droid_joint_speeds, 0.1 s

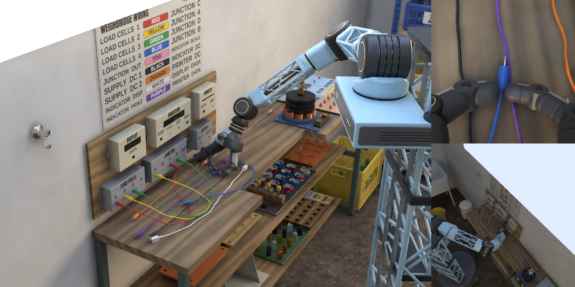R joints 91 99 51 87 -57 31 7, 553 -421 809, 42 36 -83, 76 -64 10, 5, tips 0 -16 159, 30 103 172, 0 12 160, -30 118 163. Torso joints 799. Base. Camera 536 1766 2041, 1 -89 -45, -100 -1 1

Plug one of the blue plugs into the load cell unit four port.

[0.01, -0.02, 0.00, 0.02, 0.01, 0.00, 0.00, 1.00, 0.000, 0.000, 0.000, 0.000, 0.000, 0.000, 0.000, 0.000, 0.000, 0.000, -0.013, 0.009, 0.000, 0.000, 0.000, 0.00]
